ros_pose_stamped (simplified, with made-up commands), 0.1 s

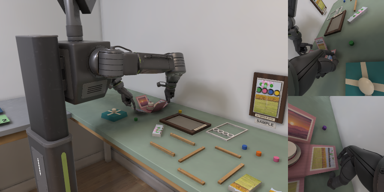R 636 -27 28, -5 -5 -100, 69 72 -7, 28, tips 13 11 90, 13 67 91, 5 36 63, -8 34 56, -18 33 51. L 371 69 44, -8 10 -99, -64 76 13, 0, tips 28 -66 79, 24 -94 101, 4 -34 54, -8 -31 50, -19 -32 46. Base. Camera -453 -875 480, 69 67 -28, 69 -72 -2
right_pose: {position: {x: 0.6356, y: -0.0267, z: 0.0283}, orientation: {x: -0.374, y: -0.927, z: 0.034, w: 0.011}}
right_gripper: {position: 0.0276}
right_thumb: {thumb_x: 0.0131, thumb_y: 0.0113, thumb_z: 0.0904}
right_index: {index_x: 0.0131, index_y: 0.0667, index_z: 0.0911}
right_middle: {middle_x: 0.0053, middle_y: 0.0364, middle_z: 0.0626}
right_ring: {ring_x: -0.0079, ring_y: 0.0337, ring_z: 0.0559}
right_little: {little_x: -0.0181, little_y: 0.0328, little_z: 0.0505}
left_pose: {position: {x: 0.3707, y: 0.0688, z: 0.0441}, orientation: {x: 0.344, y: -0.937, z: -0.062, w: 0.022}}
left_gripper: {position: 0.0000}
left_thumb: {thumb_x: 0.0276, thumb_y: -0.0658, thumb_z: 0.0792}
left_index: {index_x: 0.0235, index_y: -0.0938, index_z: 0.1012}
left_middle: {middle_x: 0.0044, middle_y: -0.0340, middle_z: 0.0541}
left_ring: {ring_x: -0.0085, ring_y: -0.0311, ring_z: 0.0497}
left_little: {little_x: -0.0185, little_y: -0.0315, little_z: 0.0457}
base: {forward: 0.0000, left: 0.0000, turn_left: 0.000}

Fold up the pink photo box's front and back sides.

right_pose: {position: {x: 0.6457, y: -0.0271, z: 0.0180}, orientation: {x: -0.373, y: -0.927, z: 0.033, w: 0.010}}
right_gripper: {position: 0.0271}
right_thumb: {thumb_x: 0.0129, thumb_y: 0.0114, thumb_z: 0.0903}
right_index: {index_x: 0.0129, index_y: 0.0650, index_z: 0.0907}
right_middle: {middle_x: 0.0053, middle_y: 0.0358, middle_z: 0.0622}
right_ring: {ring_x: -0.0079, ring_y: 0.0337, ring_z: 0.0560}
right_little: {little_x: -0.0179, little_y: 0.0336, little_z: 0.0501}
left_pose: {position: {x: 0.3602, y: 0.0699, z: 0.0341}, orientation: {x: 0.346, y: -0.936, z: -0.062, w: 0.022}}
left_index: {index_x: 0.0226, index_y: -0.0955, index_z: 0.1003}
left_middle: {middle_x: 0.0044, middle_y: -0.0336, middle_z: 0.0540}
left_ring: {ring_x: -0.0085, ring_y: -0.0312, ring_z: 0.0495}
left_little: {little_x: -0.0182, little_y: -0.0316, little_z: 0.0458}
base: {forward: -0.0003, left: -0.0002, turn_left: 0.000}
